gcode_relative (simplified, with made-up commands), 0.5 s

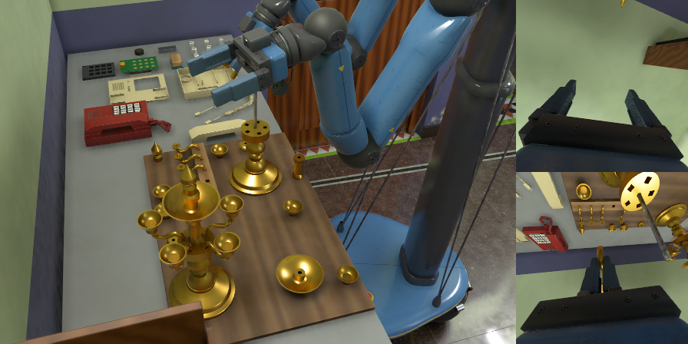R 527 42 328, 57 33 -76, -50 87 0, 10. L 530 476 538, 85 49 -17, -50 87 0, 90. Base. Camera 420 1163 955, 3 -75 -66, -100 -5 0

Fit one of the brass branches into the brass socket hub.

T1 G91 G1 X0.0 Y0.0 Z0.0 A0.0 B0.0 C0.0 S0.0
M100 (base) -60.3 19.9 -15.5
